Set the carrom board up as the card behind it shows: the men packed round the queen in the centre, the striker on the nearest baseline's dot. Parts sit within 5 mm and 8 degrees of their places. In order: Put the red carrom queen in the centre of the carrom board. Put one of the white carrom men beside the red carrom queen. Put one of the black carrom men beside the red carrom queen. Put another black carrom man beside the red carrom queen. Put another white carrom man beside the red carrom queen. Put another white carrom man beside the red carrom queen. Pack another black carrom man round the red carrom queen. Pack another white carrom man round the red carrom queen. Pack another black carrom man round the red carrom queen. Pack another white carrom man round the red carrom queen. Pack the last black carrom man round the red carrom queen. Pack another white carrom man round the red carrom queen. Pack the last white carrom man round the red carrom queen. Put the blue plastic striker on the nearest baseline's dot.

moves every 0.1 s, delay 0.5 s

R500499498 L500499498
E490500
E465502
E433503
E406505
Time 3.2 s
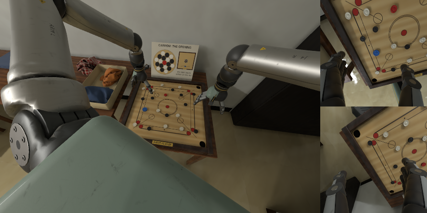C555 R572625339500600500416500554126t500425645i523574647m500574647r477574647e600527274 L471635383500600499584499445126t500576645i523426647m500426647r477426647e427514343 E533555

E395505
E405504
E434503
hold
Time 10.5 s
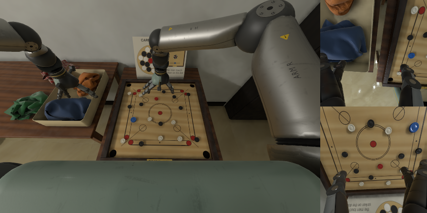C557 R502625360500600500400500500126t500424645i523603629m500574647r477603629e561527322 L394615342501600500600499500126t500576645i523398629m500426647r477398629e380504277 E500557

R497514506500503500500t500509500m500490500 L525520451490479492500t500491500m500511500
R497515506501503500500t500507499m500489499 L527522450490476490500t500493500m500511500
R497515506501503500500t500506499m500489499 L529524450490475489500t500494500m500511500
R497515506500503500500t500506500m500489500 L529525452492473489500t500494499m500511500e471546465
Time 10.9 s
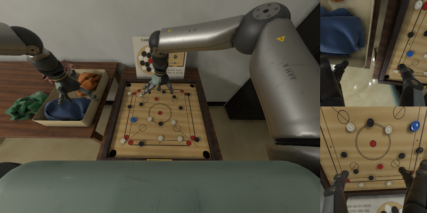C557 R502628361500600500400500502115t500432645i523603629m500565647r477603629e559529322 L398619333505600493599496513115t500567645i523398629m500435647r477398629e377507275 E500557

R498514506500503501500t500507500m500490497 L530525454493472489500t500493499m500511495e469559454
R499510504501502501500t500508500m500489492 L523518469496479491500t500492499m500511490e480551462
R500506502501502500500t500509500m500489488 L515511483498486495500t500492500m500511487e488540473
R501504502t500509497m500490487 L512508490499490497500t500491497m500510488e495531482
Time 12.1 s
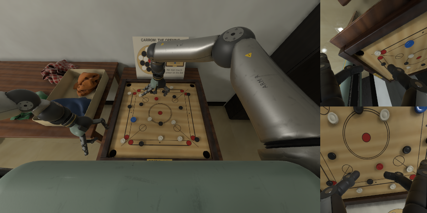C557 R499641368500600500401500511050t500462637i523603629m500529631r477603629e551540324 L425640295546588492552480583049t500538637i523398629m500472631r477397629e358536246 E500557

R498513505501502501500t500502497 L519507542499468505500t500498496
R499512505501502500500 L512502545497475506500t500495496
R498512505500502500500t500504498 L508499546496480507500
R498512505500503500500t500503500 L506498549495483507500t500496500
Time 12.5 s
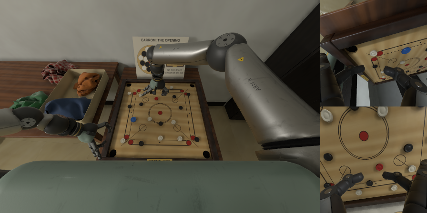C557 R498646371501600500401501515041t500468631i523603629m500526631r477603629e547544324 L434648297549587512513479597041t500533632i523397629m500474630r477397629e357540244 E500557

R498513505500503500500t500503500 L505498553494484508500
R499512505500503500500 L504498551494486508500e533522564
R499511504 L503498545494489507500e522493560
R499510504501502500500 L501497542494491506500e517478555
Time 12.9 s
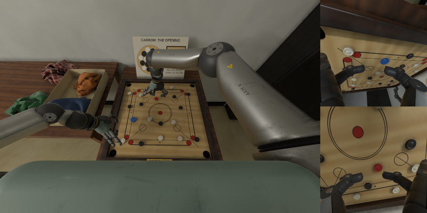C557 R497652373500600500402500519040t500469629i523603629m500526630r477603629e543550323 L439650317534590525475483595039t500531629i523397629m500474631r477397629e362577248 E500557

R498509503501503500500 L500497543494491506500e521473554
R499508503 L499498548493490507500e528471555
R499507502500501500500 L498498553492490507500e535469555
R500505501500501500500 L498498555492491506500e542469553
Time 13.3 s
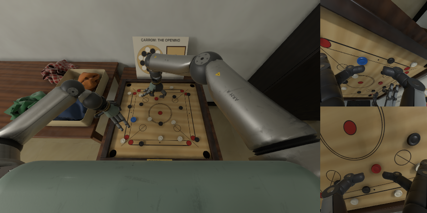C557 R495658376500600499403500523037t500471629i523603629m500526630r477603629e537556321 L440650338520595522457488590037t500528629i523397629m500474631r477397629e374587273 E500557

R501502500 L499499552492492505500e549469549
R501500498 L498504546493493505500e553473542
L498509537495495505500e553482532
L498509525497497503500e544491523
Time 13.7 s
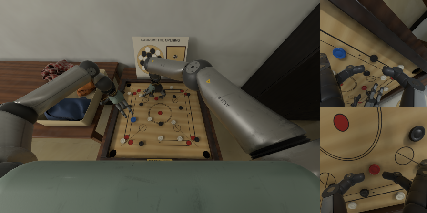C557 R494662378500600500403500525037t500472629i523603629m500526630r477603629e531561318 L440650360509599513445494584037t500528629i523397629m500474631r477397629e386575297 E500557

L499506515498498502500e533496513
L499502505
hold
hold
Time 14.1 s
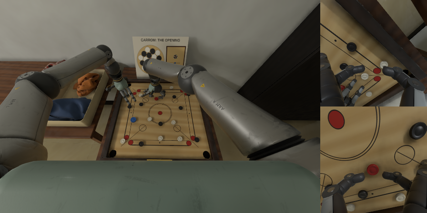C557 R494663378500600500403500526037t500472629i523603629m500526630r477603629e529562317 L438653379502600502438499578037t500528629i523397629m500474631r477397629e407564314 E500557

hold
hold
hold
hold
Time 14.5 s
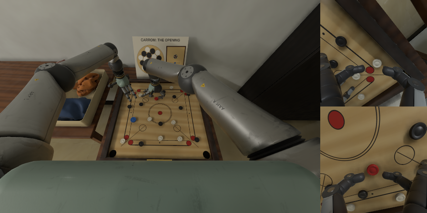C557 R494663378500600500403500526037t500472629i523603629m500526630r477603629e529562317 L438654384500600500436500577037t500528629i523397629m500474631r477397629e414562318 E500557

R503498496 L501499498
R504498495 L502498497
hold
hold
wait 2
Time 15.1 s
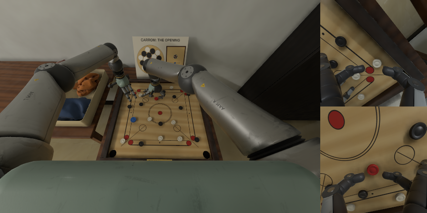C557 R494663378500600500403500526037t500472629i523603629m500526630r477603629e530562317 L438655384500600500436500577037t500528629i523397629m500474631r477397629e414562318 E500557

R502501498500501501500
R503503499
R503504499
R501504498
R501504497
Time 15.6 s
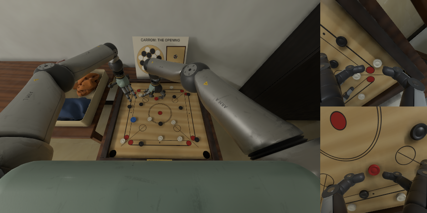C557 R494663378500600500403500526037t500472629i523603629m500526630r477603629e531561318 L438654384500600500436500577037t500528629i523397629m500474631r477397629e414562318 E500557

R502504497
R502503498
R501503497
R501503497
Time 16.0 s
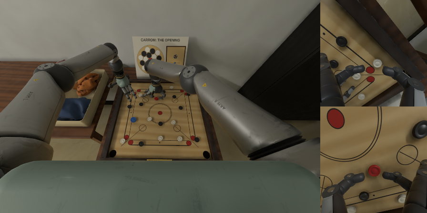C557 R495665378500600500404500527037t500472629i523603629m500526630r477603629e530563317 L438654384500600500436500577037t500528629i523397629m500474631r477397629e414562318 E500557

R502503498
R502502497
R502502497
R502498497
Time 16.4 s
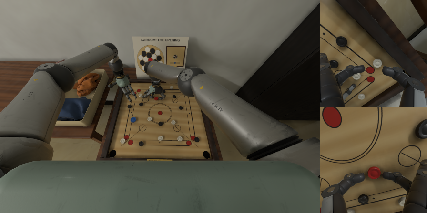C557 R494667378500600500404500527037t500472629i523603629m500526630r477603629e529565316 L438654384500600500436500577037t500528629i523397629m500474631r477397629e414562318 E500557

Rm500501501
hold
hold
hold
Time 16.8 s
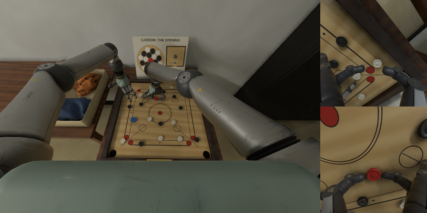C557 R495668378500600500404500527036t500472628i523603629m500526630r477603629e528567316 L438654384500600500436500577037t500528629i523397629m500474631r477397629e414562318 E500557

hold
R502499497t500503500m500497500 L500498498
Rt500506500m500494500 L499499499
R501499496t500509500m500491500 L497499499e503495501
R500499496501500500500t500500499m500499500 L495499498
R500499496t500501499i500498502m500497498r500498502 L493498498
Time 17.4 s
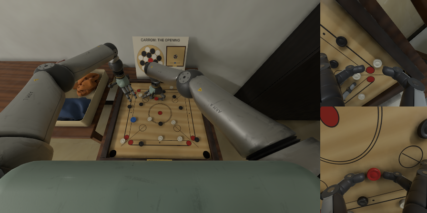C557 R494668378500600500404500527037t500472629i523603629m500526631r477603629e528566316 L438654384500600500436500577037t500528629i523397629m500474631r477397629e414562318 E500557

Rt500502498i500494505m500494496r500494505 L492499498
Rt500504498i500492506m500493497r500492506 L491499499e501495501
R502497497i500493506r500493506 L491499499e501493501
R503491497t500504499i500494505r500494505 L491498499e500495500
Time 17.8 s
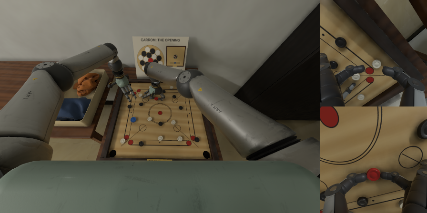C557 R494668378500600500404500527027t500477629i523603629m500521631r477603629e529566316 L436654384500600500436500577037t500528629i523397629m500474631r477397629e413561318 E500557

R503486496t500505499i500494505m500495499r500494505 L492498498e500498500
R504480493t500506498i500494504m500494499r500494504 L493498499e502498501
R506478487i500495503r500495503 L494499498e502498500
R508480479500500501500m500493498 L497499498e503497500
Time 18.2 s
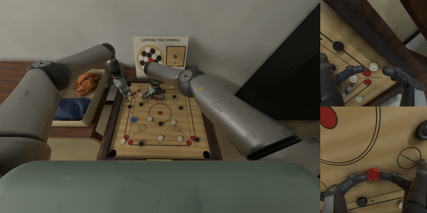C557 R494667378499600501404499527025t500477628i523597634m500519629r477597634e530565317 L433654384500600500437500577037t500528629i523397629m500474631r477397629e412559317 E500557

R510485470500500502500t500506497i500495503r500496503 L499499498e504498501
R513493461500500503500i500494503r500494503 L500498499
R514502455500499504500r500496502
R513508458500500503500i500496502r500499500
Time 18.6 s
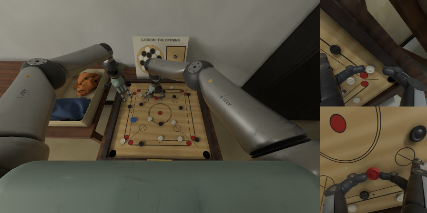C557 R495660375500600501404499527024t500477629i523589640m500519630r477589640e538558320 L429654384500600500436500577037t500528629i523397629m500474631r477397629e410557317 E500557

R510511465500500502500i500496502r500497501
R506509476500500502500
R504505485i500497501r500496502
R503502493i500497501r500496502
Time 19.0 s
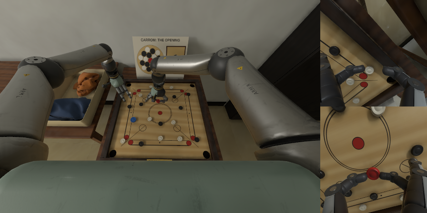C557 R499657360496600502404495527024t500477629i523583643m500519630r477584643e560553324 L428654384500600500436500577037t500528629i523397629m500474631r477397629e410556317 E500557

hold
hold
hold
hold
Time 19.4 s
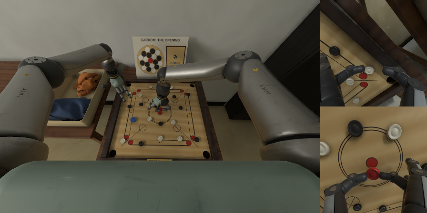C557 R502661349493600502404493527024t500477629i523580644m500519630r477581644e569556324 L428654384500600500436500577037t500528629i523397629m500474631r477397629e410556317 E500557

hold
hold
R500499501
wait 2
R500499499
hold
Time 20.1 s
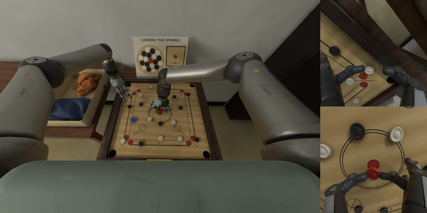C557 R503662349493600502404493527024t500477629i523578645m500519630r477578645e569556324 L428654384500600500436500577037t500528629i523397629m500474631r477397629e410556317 E500557

R500500499
R499504495 L502499499
R497509492 L503500499
R498511493 L505501500
R500509496t500505498m500494499e495504500 L507502501
R501506499t500502499m500498500 L510503502
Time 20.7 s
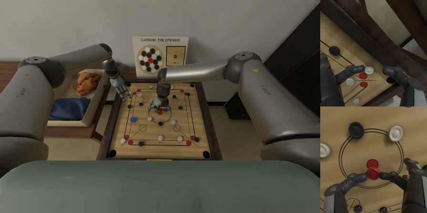C557 R502662349493600502404493527024t500477629i523578645m500519630r477578645e568556324 L428654384500600500436500577037t500528629i523397629m500474631r477397629e410556317 E500557

Rt500499500m500500499 L511503503
R501502499m500500499 L513504504
Rt500499500m500501500 L512505504
R501500498t500498500 L512505503
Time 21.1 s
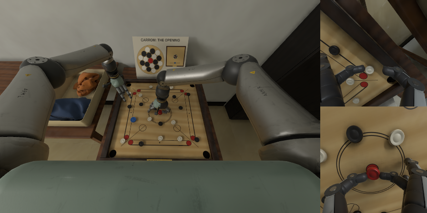C557 R501666347493600502404493527024t500477629i523578645m500519630r477578645e567558324 L430655384500600500437500577037t500528629i523397629m500474631r477397629e412557318 E500557

R501499498t500497500m500503500 L512504503
R501494499t500495500i500505497m500505500r500505497 L510503503
R501488498t500496500i500512494m500505500r500513493 L508502502
R504482496i500518489r500515491 L505501500
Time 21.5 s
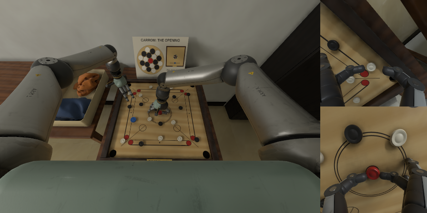C557 R501667347492600502404492527026t500477629i523578645m500520630r477579645e567559324 L434657387500600500436500577037t500528629i523397629m500474631r477397629e418559320 E500557

R509479492500501499500t500499500r500514491 L504500499
R518482484500503499500i500512491r500512491
R527486477500505499500
R537493469499506499500i500505496r500505496e536495493
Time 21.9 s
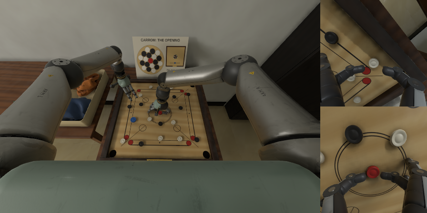C557 R501665347493600502404492527032t500473629i523581643m500524630r477581644e568557323 L439660388500600500436500577037t500528629i523397629m500474631r477397629e424561321 E500557

R543498464499507499500i500503498e540496490
R545500461499508499500r500501499
R545500461499508498500
R546500461499508498500
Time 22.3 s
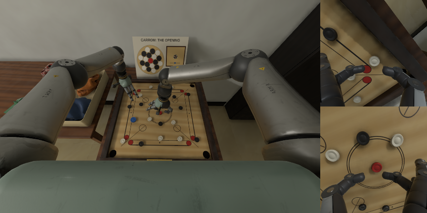C557 R507657342494600503405493530036t500472629i523598632m500526630r477599632e577553323 L440660389500600500436500577037t500528629i523397629m500474631r477397629e426561321 E500557

R545500461499508498500r500502498
R546500460499508498500e540499476
R544502462499507499500e539500472 L500499498
R539507466498507499500e534505472
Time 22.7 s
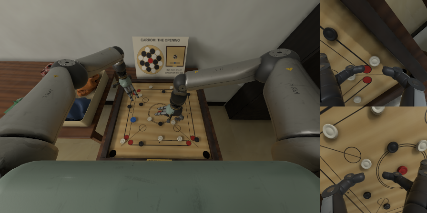C557 R525656326495600502409495540037t500472629i523603629m500526630r477602630e596552317 L440660389500600500436500577037t500528629i523397629m500474631r477397629e425561321 E500557

R532513472498506499500e526507476
R522512480499504499500e518508482
R513508488500502499500e511506489
R506503494
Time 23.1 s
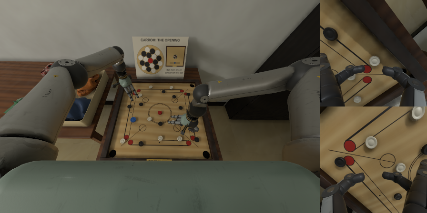C557 R546657310498600502414497551037t500472629i523603629m500526630r477601631e614552306 L440660389500600500436500577037t500528629i523397629m500474631r477397629e425561321 E500557

hold
hold
hold
hold
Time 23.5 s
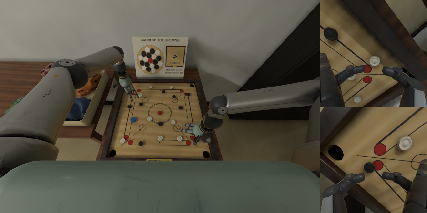C557 R558661299499600501418499558037t500472629i523603629m500526630r477601631e623555297 L440660389500600500436500577037t500528629i523397629m500474631r477397629e425561322 E500557

hold
hold
R499500499 L499499498
hold
L499499498
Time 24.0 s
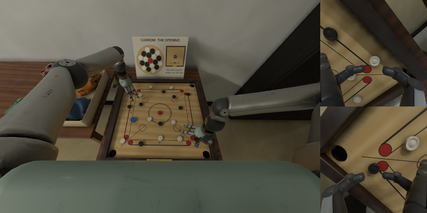C557 R559662299500600500418499558037t500472629i523603629m500526630r477601631e624555297 L440660389500600500436500577037t500528629i523397629m500474631r477397629e425561321 E500557

R499499499
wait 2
L499501498
L499503498
L499505497
L499505497
L499504498
L499504499
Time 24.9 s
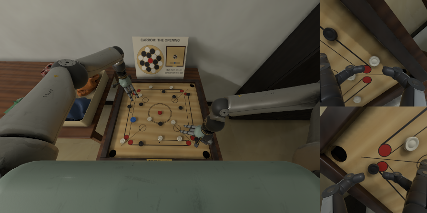C557 R559662298500600500418499558037t500472629i523603629m500526630r477601631e623555297 L439660389500600500436500577037t500528629i523397629m500474631r477397629e425561321 E500557

L499504498
L500504498
L500504498
L499504498
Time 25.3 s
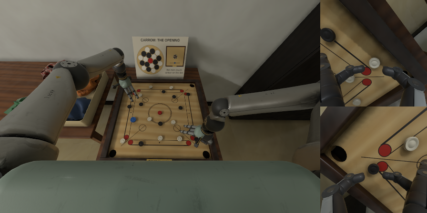C557 R559662298500600500418499558037t500472629i523603629m500526630r477601631e623555297 L439663389500600500436500577037t500528629i523397629m500474631r477397629e426563321 E500557

L499504498
L500503498
L500502498
L500502497
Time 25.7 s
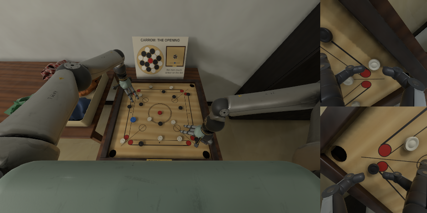C557 R559662298500600500418499558037t500472629i523603629m500526630r477601631e623555297 L439665389500600500436500577037t500528629i523397629m500474631r477397629e428564321 E500557

L500502497
L499502498
L499503498
L500503498
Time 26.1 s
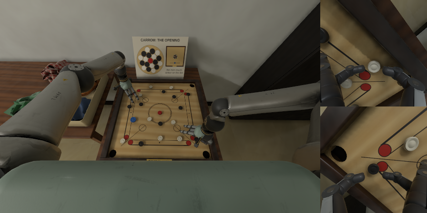C557 R559662298500600500418499558037t500472629i523603629m500526630r477601631e623555297 L439667389500600500437500577037t500528629i523397629m500474631r477397629e429566321 E500557

L500502498
L500502497
L499502497
L499498498
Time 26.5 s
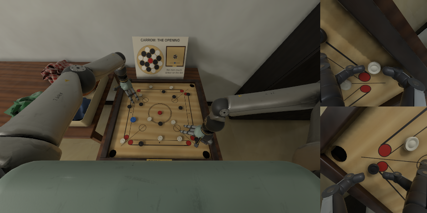C557 R559662298500600500418499558037t500472629i523603629m500526630r477601631e623555297 L439668389500600500436500577037t500528629i523397629m500474631r477397629e430567321 E500557

Lm500499501
hold
hold
L500499497
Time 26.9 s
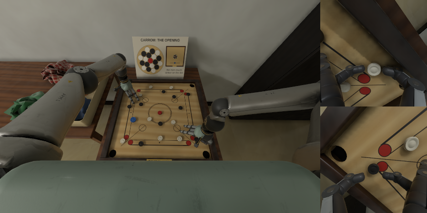C557 R559662298500600500418499558037t500472629i523603629m500526630r477601631e623555297 L439670389500600500436500577036t500528629i523397629m500474630r477397629e431568321 E500557

hold
Lt500498500m500502500
Lt500495500m500505500
Lt500491500m500509500
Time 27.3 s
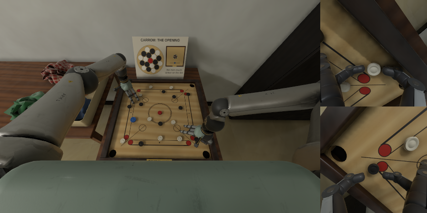C557 R559662298500600500418499558037t500472629i523603629m500526630r477601631e623555297 L439669389500600500436500577037t500528629i523397629m500474631r477397629e431568321 E500557

Lt500491500m500505500
Lt500500499m500502500
Li500501500m500503498r500501500
Lt500501497i500503503m500507496r500503503
Lt500497498i500506505m500509496r500506505
Li500506505m500507497r500506505
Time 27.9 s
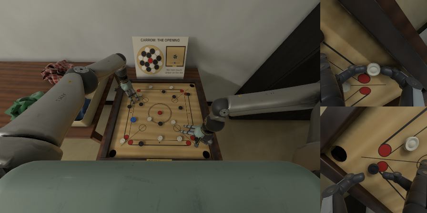C557 R559662298500600500418499558037t500472629i523603629m500526630r477601631e623555297 L439669389500600500436500577026t500522630i523397629m500478631r477397629e431568321 E500557

L501500498t500494498i500506505m500507498r500506505
L502501499i500506505r500506505
Li500506505r500506505
Li500506505r500506505
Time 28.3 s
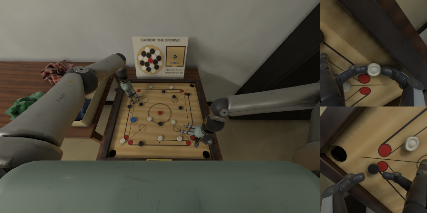C557 R559662298500600500418499558037t500472629i523603629m500526630r477601631e623555297 L439669389500600500436500577025t500524628i523400631m500481629r477399631e431568321 E500557

Li500508506r500508506
L500499499
L500493499
L500487498501499501500
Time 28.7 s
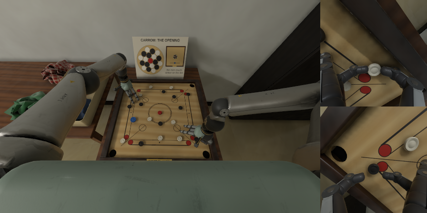C557 R559662299500600501418499558037t500472629i523603629m500526630r477601631e623555297 L439669390500600499437501577024t500523629i523403634m500482629r477403634e433568322 E500557

L503482495501496501500
L508478491501493500500
L516480485500487499500
L524485479500480499500e484490499
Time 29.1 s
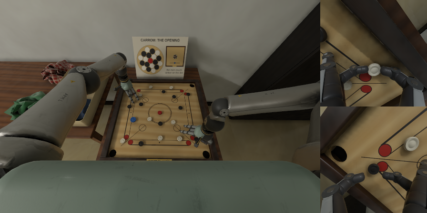C557 R559662299499600500418499558037t500472629i523603629m500526630r477601631e623555297 L440668390501600499437501577024t500523629i523409638m500482629r477408638e432567322 E500557

L532492473499473499500e488489497
L539497468499468498500e492491498
L541499466499466498500e496499499
L542500465500466498500e499502500
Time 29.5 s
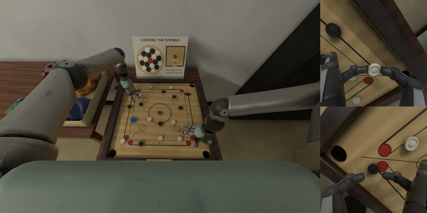C557 R559662298500600501418499558037t500472629i523603629m500526630r477601631e624555297 L444660386501600500428500569024t500523629i523411640m500482629r477411640e422561321 E500557

L542500466500466498500e503505500
L541500466500466498500e504510499
L541500466500465497500e508513501
L540501467500467497500e512506503
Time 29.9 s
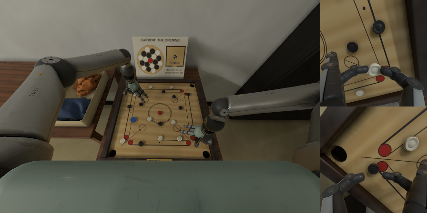C557 R559662299500600500418499558037t500472629i523603629m500526630r477601631e623555297 L460657374502600500405502531024t500523629i523411640m500482629r477411640e417558320 E500557

L535506472500471498500e515507503
L528513477500476499500e515514501
L519513483500484499500e512514500
L511508489500491499500
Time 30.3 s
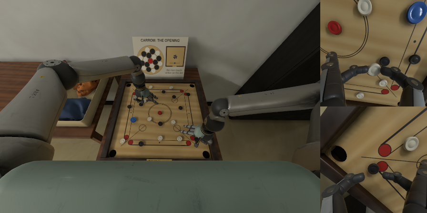C557 R559662299500600500418499558037t500472629i523603629m500526630r477601631e623555297 L478658359505600502402505480024t500523629i523411640m500482629r477411640e418561320 E500557

L504504495500496499500
hold
L499499499
hold
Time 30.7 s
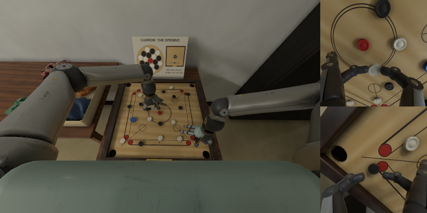C557 R559662299499600500418499558037t500472629i523603629m500526630r477601631e623555297 L491662349505600504416506447024t500523629i523411640m500482629r477411640e423566320 E500557

hold
hold
hold
L499499500501499500500t500494497m500507499
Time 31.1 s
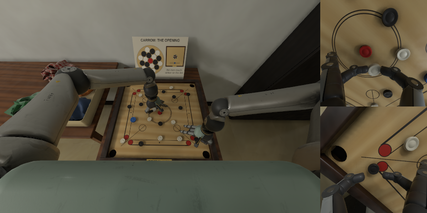C557 R559662299500600500418499558037t500472629i523603629m500526630r477601631e623555297 L492663348506600504418507444024t500523629i523411640m500482629r477411640e424567320 E500557

L499499501
L499500500500500500500
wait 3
R498507499 L501503497
R497514498 L503508496
